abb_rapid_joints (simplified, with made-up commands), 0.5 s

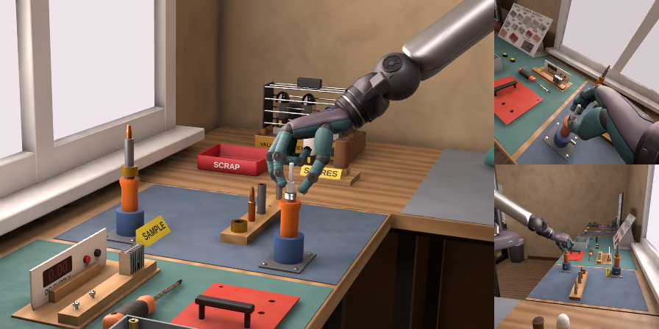R joints 40 55 62 115 -9 1 -30, 503 210 131, -4 39 -92, 77 60 22, 19, tips 15 30 124, 24 63 125, 6 64 125, -10 40 66, -22 39 60. Torso joints 643. Camera -308 1147 471, 68 -69 -25, -71 -70 2
MoveAbsJ [40.5,54.5,61.9,115.0,-9.2,1.0,-30.3], v10, fine, tool0;
g_MoveTo 18.6;
Set_thumb [15.1,30.0,124.4];
Set_index [23.7,63.3,124.9];
Set_middle [6.1,63.7,124.8];
Set_ring [-10.1,40.3,66.4];
Set_little [-21.5,39.1,59.9];
Set_torso [643.2];

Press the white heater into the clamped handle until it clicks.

MoveAbsJ [31.7,45.6,56.6,112.1,-15.4,7.8,-35.2], v80, fine, tool0;
g_MoveTo 18.5;
Set_thumb [15.0,30.1,124.4];
Set_index [23.7,63.7,124.9];
Set_middle [6.1,63.9,124.6];
Set_ring [-10.8,40.4,66.1];
Set_little [-21.4,39.1,60.1];
